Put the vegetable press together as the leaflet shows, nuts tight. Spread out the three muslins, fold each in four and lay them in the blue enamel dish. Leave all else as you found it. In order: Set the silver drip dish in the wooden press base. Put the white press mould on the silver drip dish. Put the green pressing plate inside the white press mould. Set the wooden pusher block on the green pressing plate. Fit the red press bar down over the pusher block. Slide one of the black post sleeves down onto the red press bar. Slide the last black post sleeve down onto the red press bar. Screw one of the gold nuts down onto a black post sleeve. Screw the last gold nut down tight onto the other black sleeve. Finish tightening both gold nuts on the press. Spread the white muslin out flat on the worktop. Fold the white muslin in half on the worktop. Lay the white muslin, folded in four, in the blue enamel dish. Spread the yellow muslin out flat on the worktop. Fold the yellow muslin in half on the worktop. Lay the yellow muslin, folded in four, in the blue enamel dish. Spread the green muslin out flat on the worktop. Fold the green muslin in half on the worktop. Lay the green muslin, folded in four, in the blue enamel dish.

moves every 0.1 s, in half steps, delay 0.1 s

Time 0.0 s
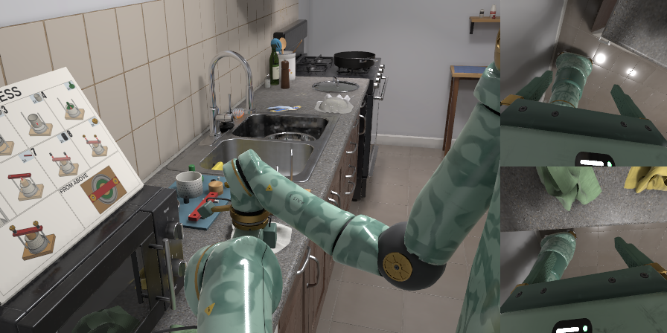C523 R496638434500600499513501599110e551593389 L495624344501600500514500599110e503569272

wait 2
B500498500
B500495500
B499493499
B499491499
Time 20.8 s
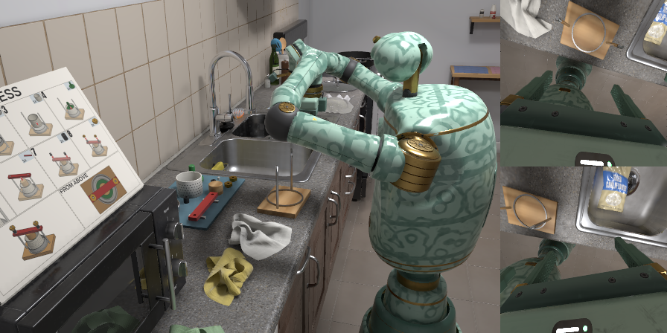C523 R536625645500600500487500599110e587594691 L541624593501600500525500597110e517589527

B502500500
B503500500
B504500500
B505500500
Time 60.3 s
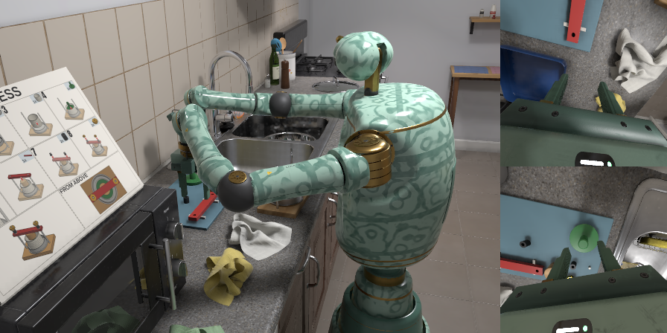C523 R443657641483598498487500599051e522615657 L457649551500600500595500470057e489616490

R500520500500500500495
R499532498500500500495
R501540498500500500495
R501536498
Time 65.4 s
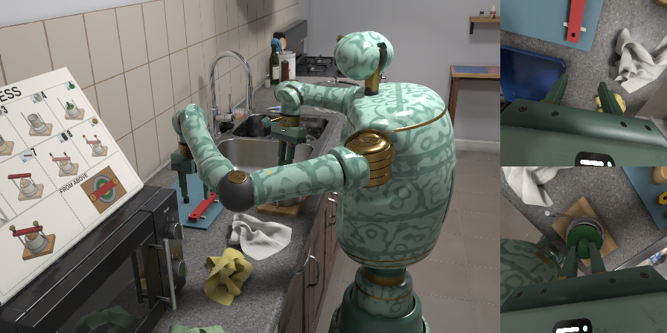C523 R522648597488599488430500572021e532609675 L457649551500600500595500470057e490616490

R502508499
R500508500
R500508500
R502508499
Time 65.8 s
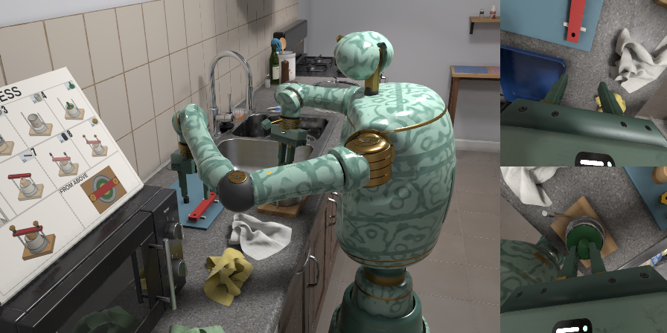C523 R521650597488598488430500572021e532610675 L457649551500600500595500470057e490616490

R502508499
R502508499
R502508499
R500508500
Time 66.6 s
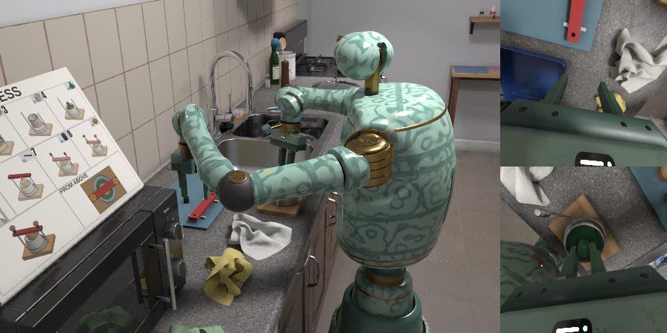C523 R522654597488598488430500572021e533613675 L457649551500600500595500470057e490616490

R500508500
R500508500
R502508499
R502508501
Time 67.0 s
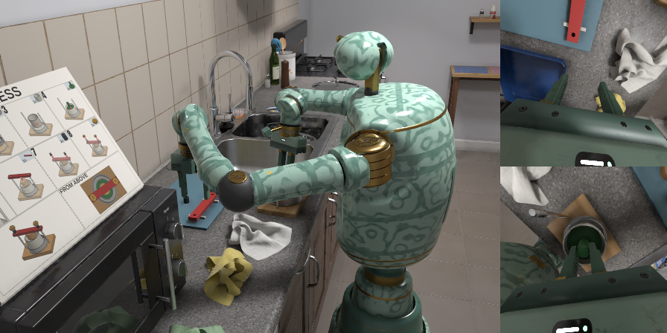C523 R522656597488598488430500572021e533615675 L457649551500600500595500470057e490616490

R502508501e500516500
R502506499
R499506498
R500506500
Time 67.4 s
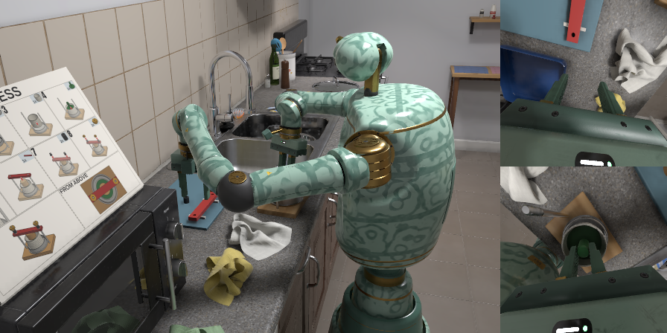C523 R522658597488598488430500572021e533618675 L457649551500600500595500470057e489616490

R502508499
R502508499
R502508499
R502508499
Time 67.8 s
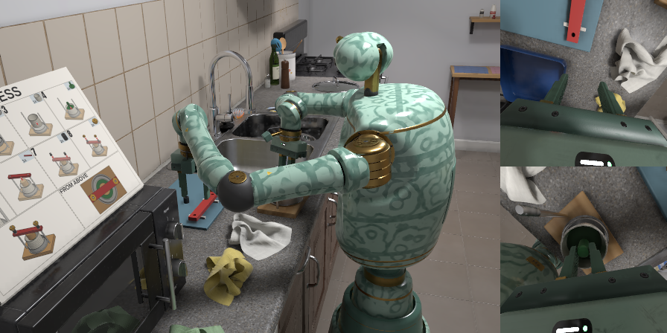C523 R522660597488598488430500572021e533619675 L457649551500600500595500470057e489616490

R502508499
R500508500
R500508500
R502508499
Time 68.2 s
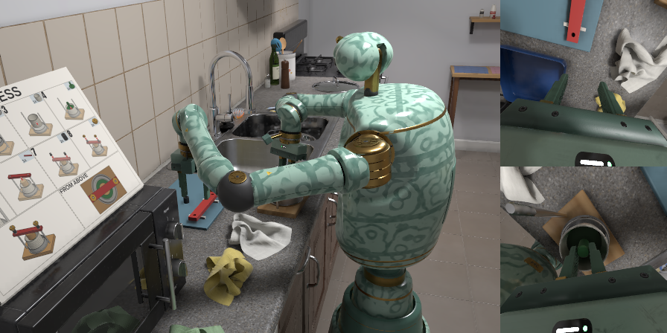C523 R522662597488598488430500572021e533621675 L457649550500600500595500470057e489616490

R502506499
R500506500
R500508500
R500498500
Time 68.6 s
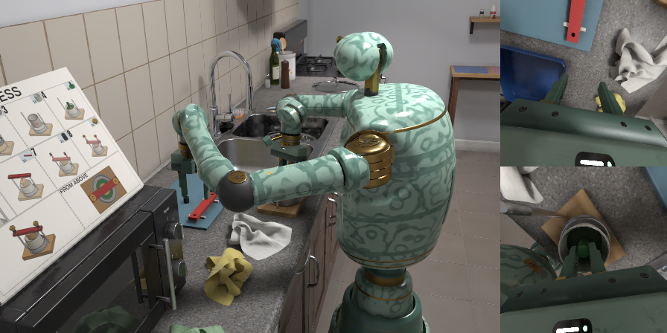C523 R522663597487598488430500572021e533622675 L457649550500600500595500470057e489616490

hold
hold
hold
hold
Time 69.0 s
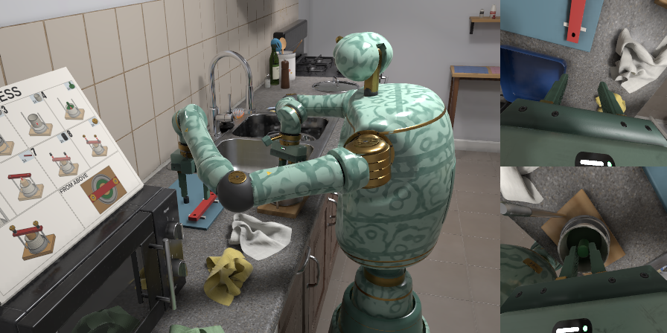C523 R522663597488598488430500572021e533622675 L457649551500600500595500470057e489616490

hold
R502500499500500500511
hold
hold
hold
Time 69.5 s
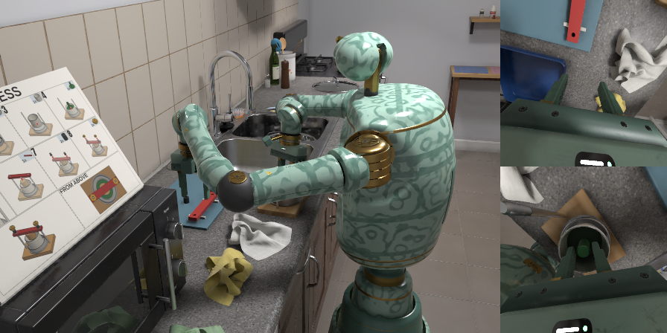C523 R522663597488598488430500572032e533622675 L457649551500600500595500470057e489616490

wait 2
R500488500
R500478500
R500466500
R502458499
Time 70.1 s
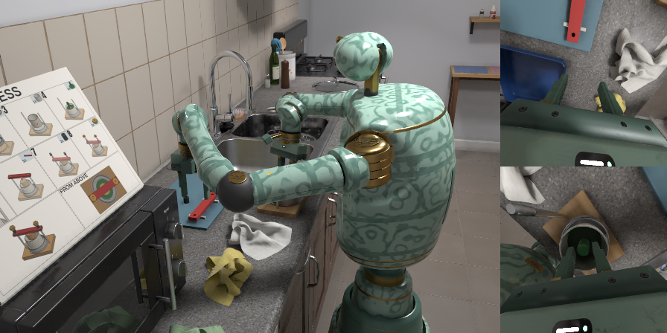C523 R522661597488598488430500572032e533620675 L457649551500600500595500470057e489616490

R502462499
R500472500
R500486500
hold
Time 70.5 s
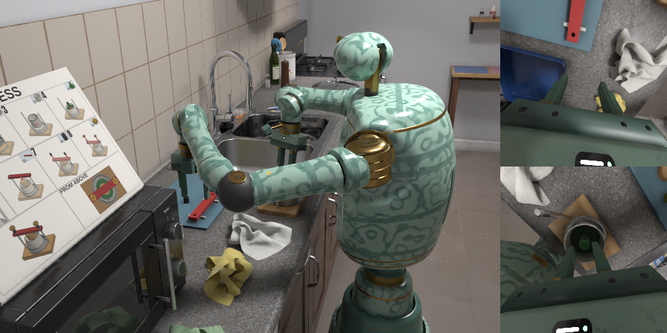C523 R522653597488598488430500572032e532613675 L457649550500600500595500470057e489616490

hold
R484494508500498500504
R461488516500498500513e507508511
R435484527e509512510
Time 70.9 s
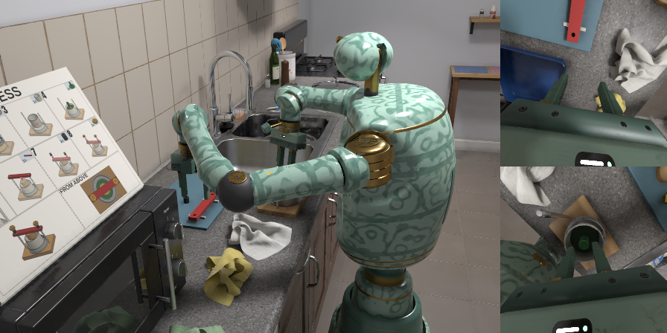C523 R520652597488598488430500571036e533612676 L457649550500600500595500470057e489616490

R417484532500500500508e506512507
R410490534501498502500
R410498534501496502506
R407506533501490502500
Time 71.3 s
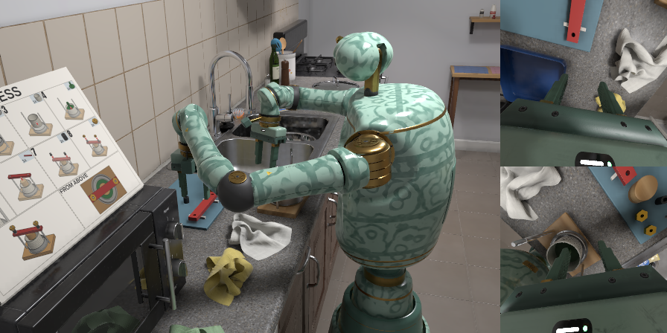C523 R504649604488599487429501570053e534615677 L457649550500600500595500470057e489616490

R405512533501486502507e489532480
R409520530501484502500e487540474
R411528530501482502500
R414538527501486502500
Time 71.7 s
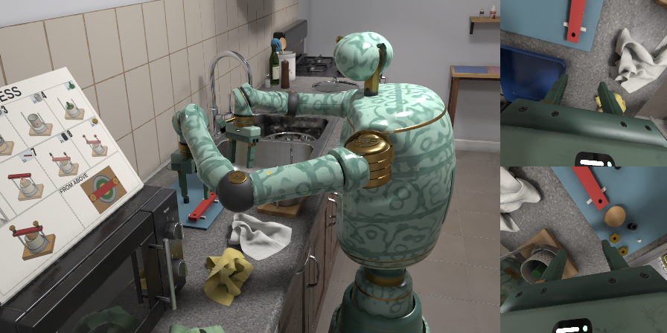C523 R484652610490599486423501564066e532621673 L457649550500600500595500470057e489616490

R422546525501492504500
R439546518
R460538513501498502503
R481522505501500502500
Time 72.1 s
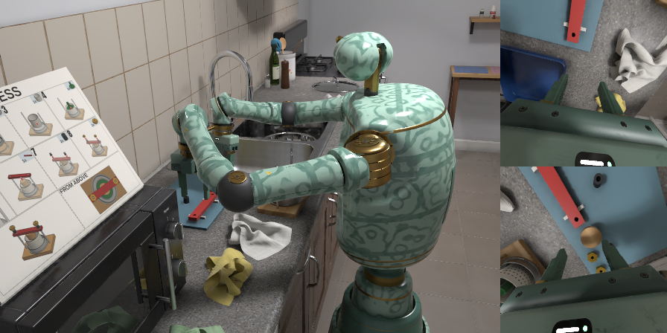C523 R467662616491598485418501558066e528628665 L457649551500600500595500470057e489616490

hold
hold
hold
hold
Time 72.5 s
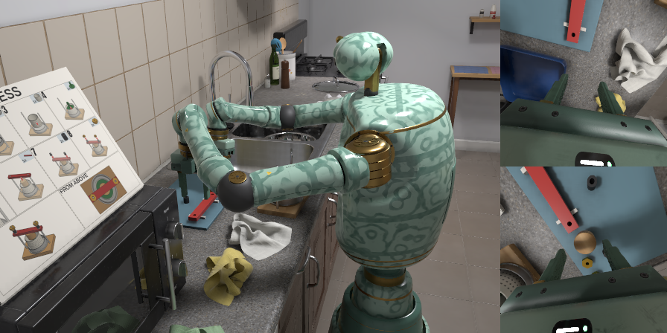C523 R465663616490598486418500558069e528629665 L457649550500600500595500470057e489616490

hold
R500508500500500500497
R500518500500500500495
R500528500
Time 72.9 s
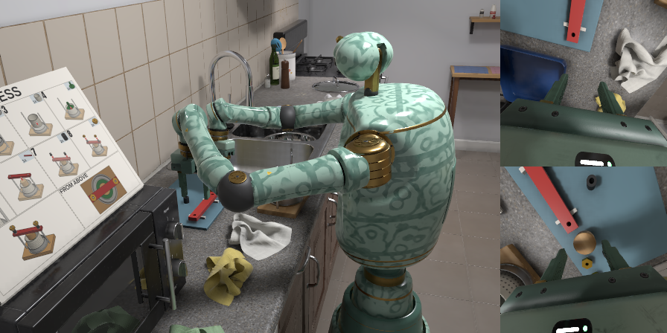C523 R465665616490598486418500558064e528630665 L457649550500600500595500470057e489616490

R500536500
R502534499
R502524499
R501510502
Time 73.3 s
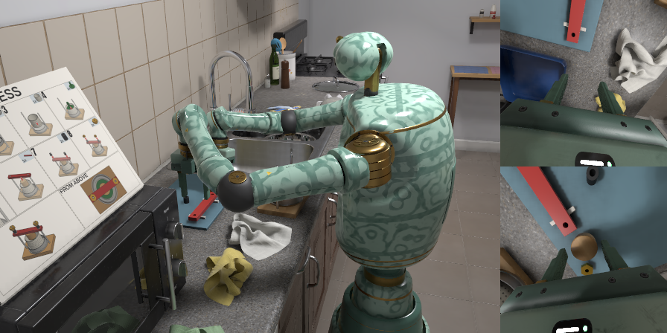C523 R465672616490598485418500558064e529634664 L457649551500600500595500470057e489616490

R501502502500500500497
R502500499500502500497
hold
hold
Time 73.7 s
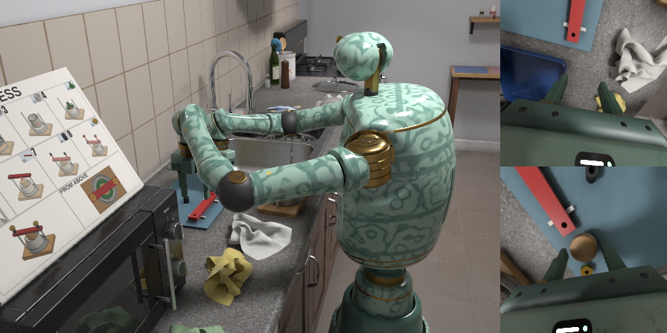C523 R465673616490598486419500558061e530635664 L457649551500600500595500470057e489616490

R500498500
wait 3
R502498499500500500460
R502498499500500500460
R502498499500500500460
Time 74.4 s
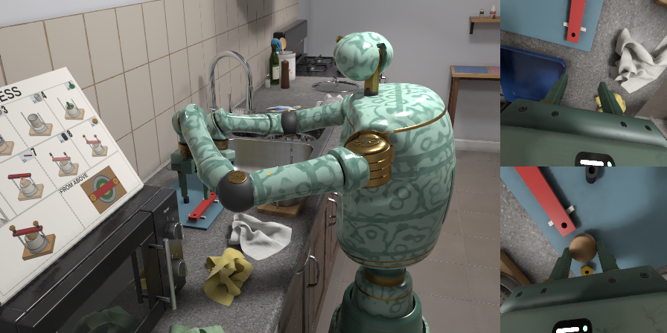C523 R465673616490598486419500559046e530635664 L457649551500600500595500470057e489616490

R500498500500500500490
R500498500500500500490
R500500500500498500490
hold
R502498499
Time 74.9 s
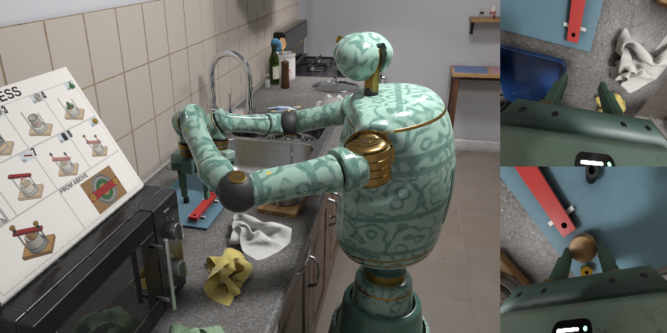C523 R465673616490598486418500558046e530635664 L457649550500600500595500470057e489616490

hold
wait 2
R502480499501502502500
R504458499
R514436496502504499500e494466508
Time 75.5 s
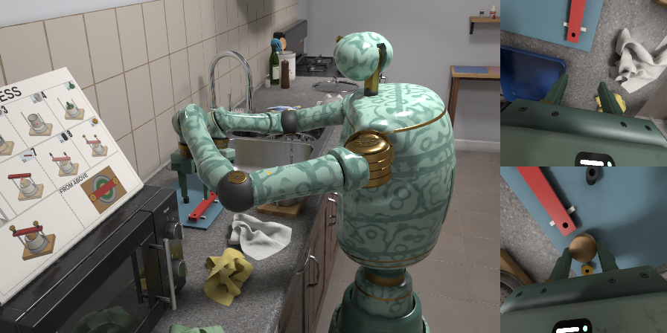C523 R465668616489598486419499559046e529632665 L457649551500600500595500470057e489616490

R525426493500508500500
R545428488500510500500
R564440483499512498500
R575452478499512498500
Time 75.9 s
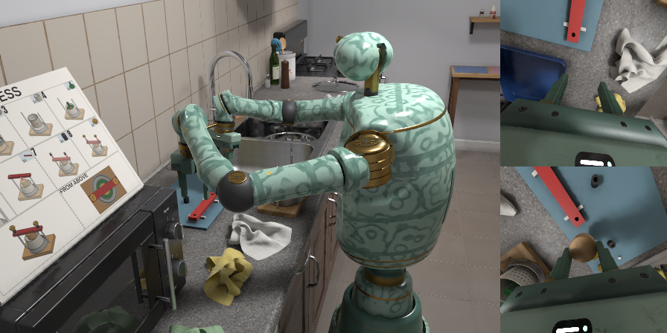C523 R474654614488598487423499564046e530623670 L457649551500600500595500470057e489616490

R579462477499512498500
R583472476499512498500
R587480475499512498500e514472523
R590490472e510480516
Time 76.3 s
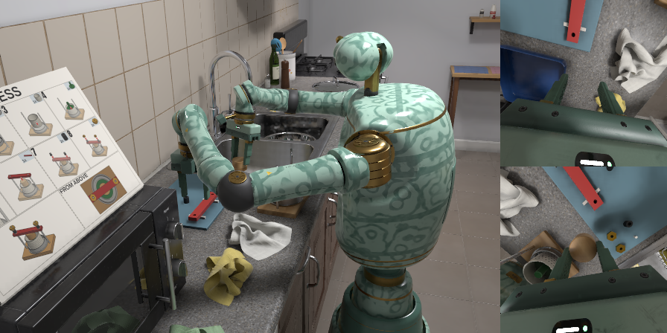C523 R489648610487598488429499570046e532617675 L457649550500600500595500470057e489616490

R587496469499502498500e507482511
R586500467e503482503
R586498465e497482497
R588500465499500498500
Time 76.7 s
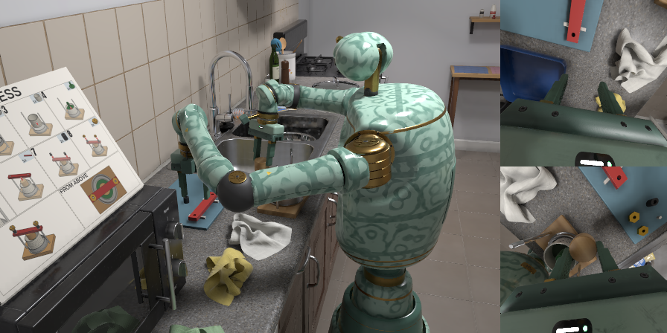C523 R509647603486598488430499572046e534612677 L457649551500600500595500470057e489616490

R582502466
R557510475
R531520486
R515516494
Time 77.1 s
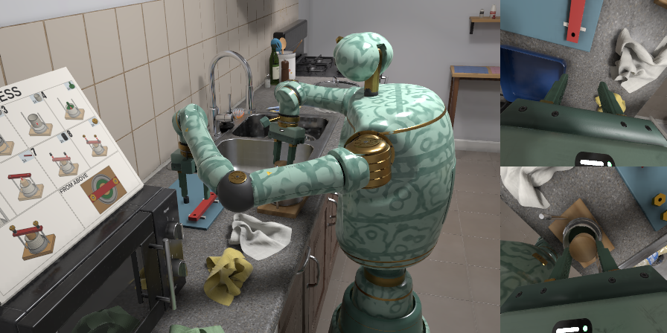C523 R521650598487598488430499572046e533610676 L457649550500600500595500470057e489616490

hold
R502500499
hold
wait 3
R502500499
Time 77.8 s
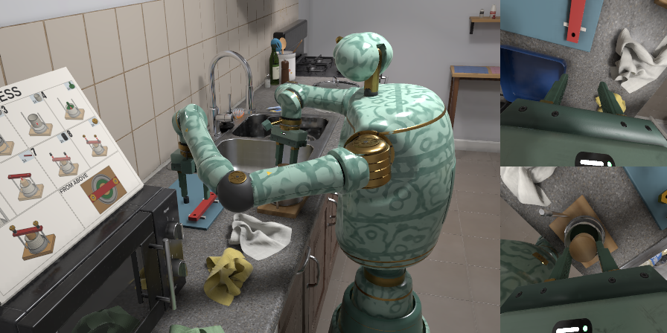C523 R522651598487598488430500572046e533611676 L457649551500600500595500470057e489616490

R500502500
R500504500
R500504500
R502504499
R502504499
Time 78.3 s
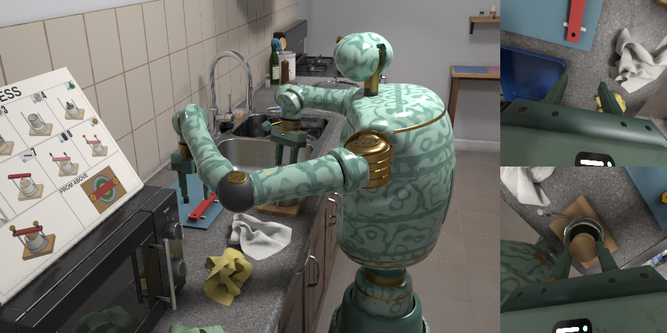C523 R521651598487598488430500572046e533611676 L457649551500600500595500470057e489616490

R502506499
R502506499
R502504499
R500504500
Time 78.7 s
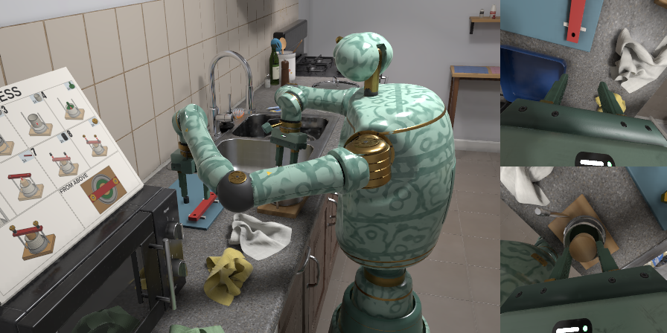C523 R522653597487598488430500572046e533613676 L457649551500600500595500470057e489616490

R500504500
R500504500
R502504499
R502504499
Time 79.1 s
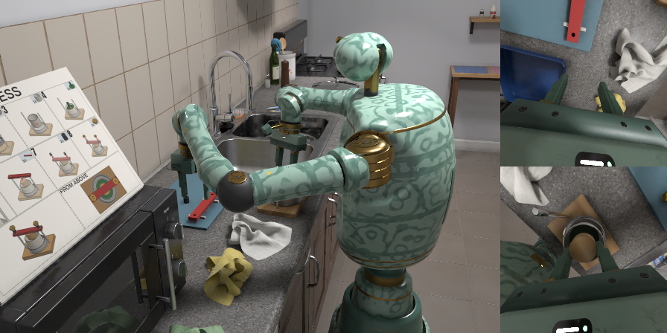C523 R521654597487598488430500572046e533613676 L457649551500600500595500470057e489616490

R502504499
R502504499e499512498
R500506500
R500506500
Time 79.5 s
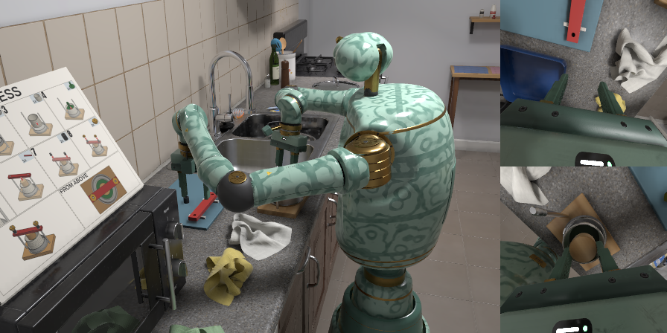C523 R522655597487598488430500572046e533615675 L457649550500600500595500470057e489616490

R500504500
R502504499
R502506499
R500498500
hold
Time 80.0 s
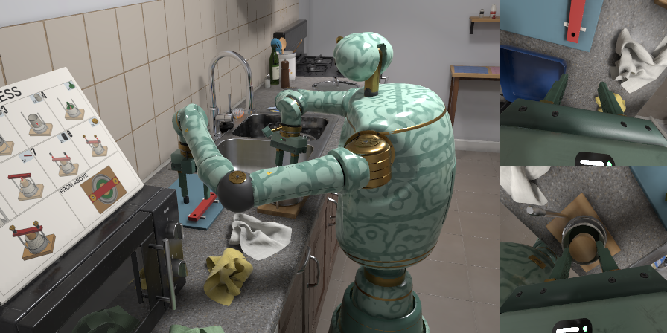C523 R522656597487598488430500572046e533616675 L457649550500600500595500470057e489616490

R502500499
hold
hold
hold
